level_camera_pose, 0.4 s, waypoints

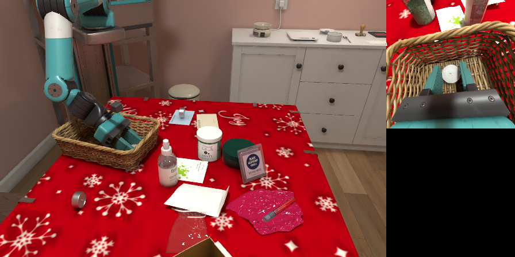R -183 481 712, 77 57 -29, -35 0 -94, 37. Camera 512, 0 51 86, 100 0 0
R454620428577557471465500406037

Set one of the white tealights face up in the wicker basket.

R454620428577557471465500406050
